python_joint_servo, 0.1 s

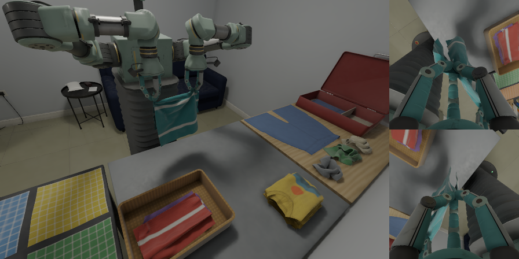R joints 117 30 -91 120 -103 107 55, 393 -92 1184, 9 0 -100, -100 -1 -9, 0, tips 0 -6 147, 7 4 148, -8 4 148. L joints 111 31 -84 120 -110 117 52, 394 107 1184, 9 1 -100, 100 1 9, 2, tips 0 6 147, 8 -6 148, -8 -7 148. Torso joints 438. Base. Camera 968 -299 1492, -64 47 -61, 54 84 8
right.servo_j([2.044, 0.519, -1.597, 2.093, -1.803, 1.874, 0.954])
right.gripper.move(0.000)
right.move_thumb(0.000, -0.006, 0.147)
right.move_index(0.007, 0.004, 0.148)
right.move_middle(-0.008, 0.004, 0.148)
left.servo_j([1.943, 0.544, -1.471, 2.098, -1.925, 2.049, 0.899])
left.gripper.move(0.002)
left.move_thumb(0.000, 0.006, 0.147)
left.move_index(0.008, -0.006, 0.148)
left.move_middle(-0.008, -0.007, 0.148)
torso.move(0.438)
base.move(0.000, 0.000, 0.000)

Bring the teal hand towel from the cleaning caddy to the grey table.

right.servo_j([2.045, 0.520, -1.596, 2.095, -1.803, 1.874, 0.955])
right.gripper.move(0.050)
right.move_thumb(0.000, 0.025, 0.123)
right.move_index(-0.031, -0.018, 0.111)
right.move_middle(0.032, -0.019, 0.109)
left.servo_j([1.944, 0.543, -1.471, 2.098, -1.925, 2.050, 0.901])
left.gripper.move(0.046)
left.move_thumb(0.000, -0.026, 0.123)
left.move_index(-0.030, 0.017, 0.111)
left.move_middle(0.029, 0.016, 0.111)
base.move(0.000, 0.051, 0.001)
